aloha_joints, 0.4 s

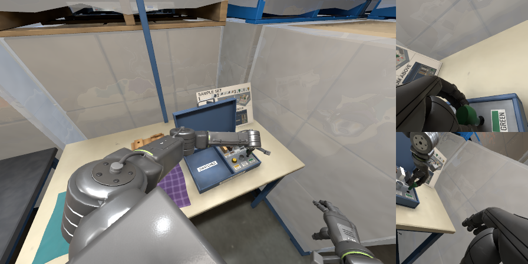R joints -1 37 -22 137 11 -61 26, 448 -142 1003, 37 12 -92, 87 31 39, 81, tips 13 -10 103, 18 89 104, 3 90 105, -11 90 102, -24 88 86. L joints 55 27 -69 74 27 -66 64, 638 160 903, -1 0 -100, -97 -22 1, 26, tips 13 -19 105, 20 -58 105, 6 -58 106, -8 -35 47, -18 -35 42. Torso joints 818. Base. Head 43 44. Camera 114 55 1492, 52 49 -70, 69 -73 0
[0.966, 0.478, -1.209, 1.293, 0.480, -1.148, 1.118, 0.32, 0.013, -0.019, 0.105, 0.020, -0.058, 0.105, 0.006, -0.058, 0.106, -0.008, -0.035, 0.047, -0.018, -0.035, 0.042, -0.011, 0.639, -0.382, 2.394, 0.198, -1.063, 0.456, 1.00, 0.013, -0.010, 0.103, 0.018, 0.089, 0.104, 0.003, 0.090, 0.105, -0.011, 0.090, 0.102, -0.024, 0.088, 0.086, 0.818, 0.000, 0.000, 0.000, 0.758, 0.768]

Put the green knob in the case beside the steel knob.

[0.962, 0.457, -1.213, 1.263, 0.455, -1.133, 1.134, 0.14, 0.014, -0.032, 0.102, 0.019, -0.052, 0.103, 0.005, -0.050, 0.103, -0.009, -0.035, 0.047, -0.018, -0.035, 0.042, -0.011, 0.640, -0.381, 2.393, 0.200, -1.061, 0.456, 1.00, 0.013, -0.010, 0.103, 0.018, 0.089, 0.104, 0.003, 0.090, 0.105, -0.011, 0.090, 0.102, -0.024, 0.088, 0.086, 0.818, 0.000, 0.000, 0.000, 0.757, 0.769]
